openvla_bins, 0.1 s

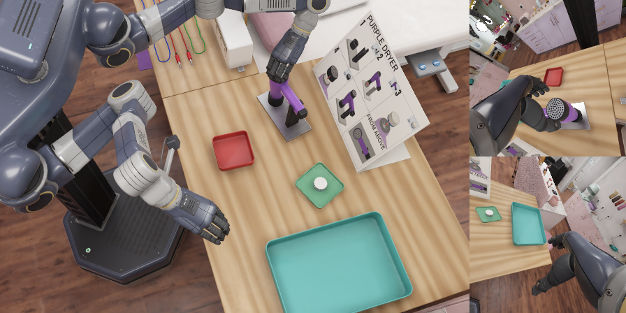R -77 140 1096, -1 41 91, 94 32 -13, 96, tips 15 -12 123, 21 106 124, 4 106 125, -13 107 122, -28 104 102. L 139 -278 1473, -2 41 91, 64 -70 32, 71, tips 15 -4 125, 21 -90 126, 4 -90 125, -12 -91 122, -27 -92 108. Base. Camera 1450, 1 -41 -91

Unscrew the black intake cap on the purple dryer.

128 128 128 128 128 128 255 128 128 128 128 128 128 128 128 128 128 128 128 128 128 128 128 129 129 128 129 129 182 128 127 128 128 128 128 128 128 128 128 129 128 128 129 128 128 128 128
